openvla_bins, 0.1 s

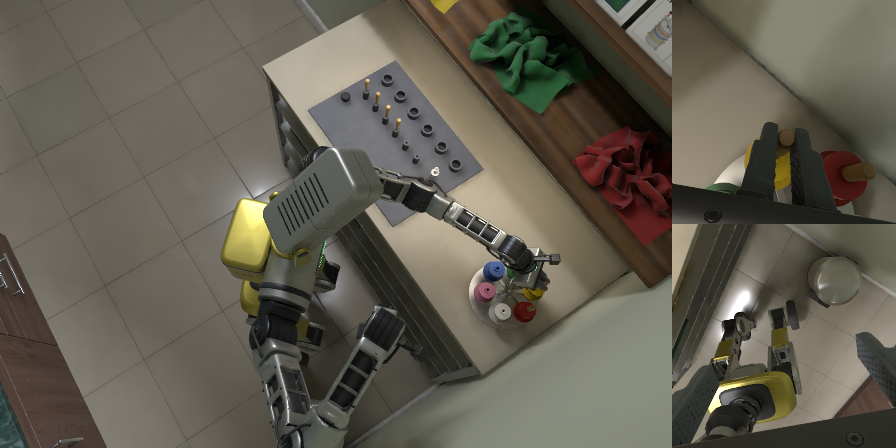R 86 258 1174, -1 32 95, -24 92 -32, 110. L 597 171 1540, 64 50 58, -41 86 -30, 12. Base. Camera 1666, 1 -32 -95

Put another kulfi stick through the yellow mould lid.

128 128 128 128 128 128 255 128 130 133 128 128 128 0 128 128 128
